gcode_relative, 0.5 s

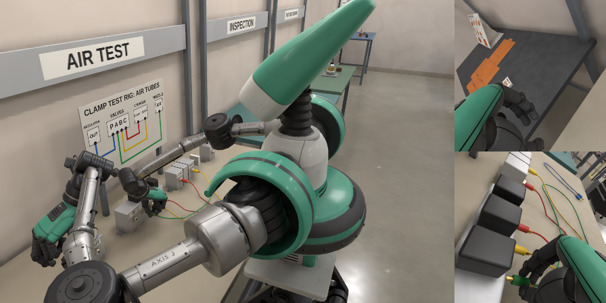R 524 -128 53, 6 -1 -100, -26 -96 -1, 5, tips 14 34 125, 24 56 126, 6 54 125, -11 42 56, -22 42 51. L 441 314 253, 0 0 -100, -40 -92 0, 24, tips 15 -27 124, 24 -66 125, 6 -66 125, -10 -41 66, -21 -39 60. Base. Camera -136 691 798, 37 -82 -44, -91 -41 1

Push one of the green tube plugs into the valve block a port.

T1 G91 G1 X10.3 Y1.0 Z0.4 A0.0 B0.0 C0.0 S0.0
T1 M100 (thumb) 0.1 -3.2 2.0
T1 M100 (index) 0.2 1.0 0.2
T1 M100 (middle) 0.4 1.0 0.7
T2 G91 G1 X0.0 Y0.0 Z0.0 A0.0 B0.0 C0.0 S24.4
